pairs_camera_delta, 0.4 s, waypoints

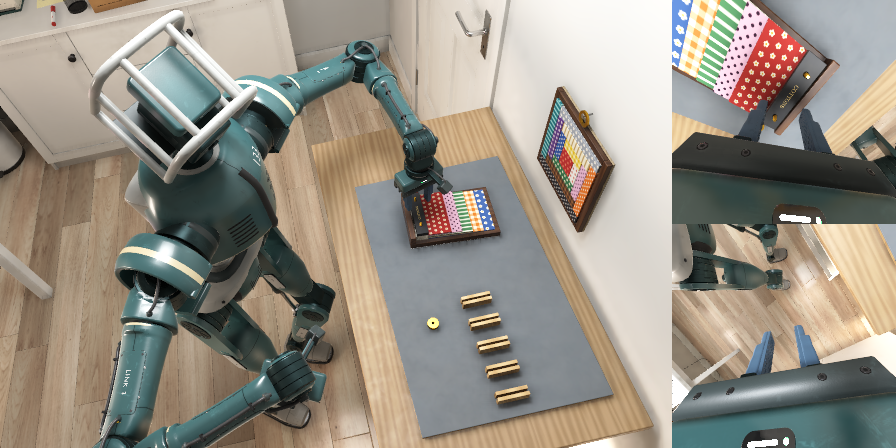R -81 305 1042, -5 34 94, 97 25 -3, 30. L 209 -59 1403, 10 56 82, -89 42 -18, 45. Base. Camera 1237, -11 -56 -82

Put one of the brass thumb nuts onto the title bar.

R: position x=+0 y=+0 z=+0 | L: position x=-4 y=-46 z=+21 rotation rx=-4.4 ry=-25.0 rz=-36.2 | base forward=+0 left=+0 turn_left=+0.0
